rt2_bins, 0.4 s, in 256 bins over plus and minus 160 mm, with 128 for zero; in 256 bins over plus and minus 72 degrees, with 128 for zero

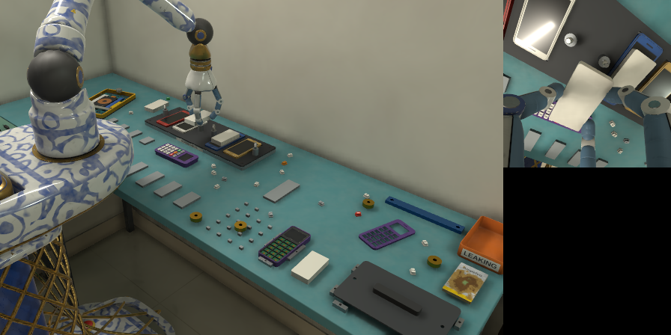R 495 -2 901, -1 0 -100, 1 -100 0, 52, tips 0 -39 147, 26 17 146, -26 17 146. Base. Camera -449 -952 1516, 67 54 -51, 63 -77 2

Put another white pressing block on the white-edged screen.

0 158 189 114 128 128 126 188 128 128 128 128 128 128 128 128 128 128 128 128
